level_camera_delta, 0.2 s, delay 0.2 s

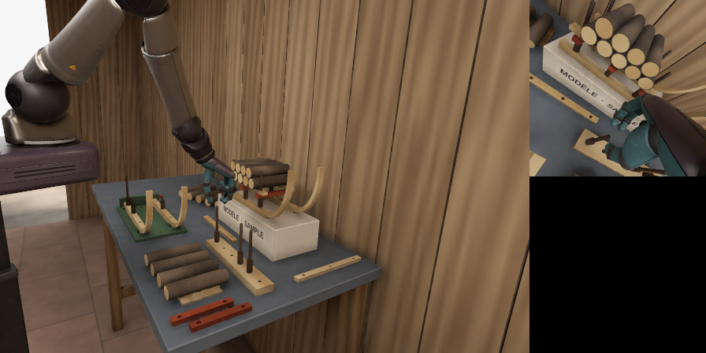R -128 305 917, -7 100 -4, 84 8 54, 27, tips 16 26 124, 24 68 126, 6 68 126, -10 40 66, -21 39 59. Base. Camera 465, 1 24 97, 100 -4 0

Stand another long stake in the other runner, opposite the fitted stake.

R499538500499500501497t499500500i500499500m500499500r500500501l500500499
